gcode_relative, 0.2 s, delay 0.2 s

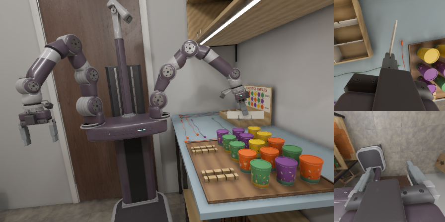R 274 -340 129, 0 0 -100, 0 -100 0, 94. L 184 647 113, 14 24 -96, 89 -46 1, 2. Base. Camera 1031 80 347, -97 15 -20, 17 98 -8

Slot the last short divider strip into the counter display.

T1 G91 G1 X-0.3 Y0.4 Z0.2
T2 G91 G1 X-37.0 Y31.4 Z-4.8 A0.0 B0.0 C7.1 S0.0
